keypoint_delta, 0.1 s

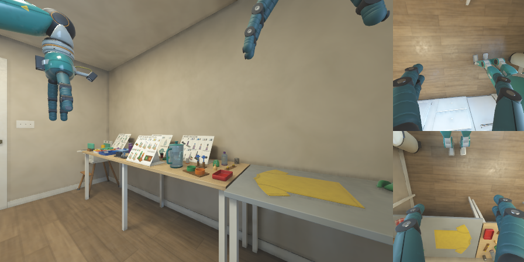R 158 -150 201, 0 100 0, -88 0 47, 126, tips 0 -75 146, 12 74 147, -12 74 147. L -356 -53 350, 9 99 -4, 78 -10 -61, 126, tips 0 75 145, 12 -74 147, -12 -74 147. Base. Head 28 0. Camera 1098, 0 0 100, 100 0 0

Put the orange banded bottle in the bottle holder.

R500500500 L517502501490503493501497507 B500500500
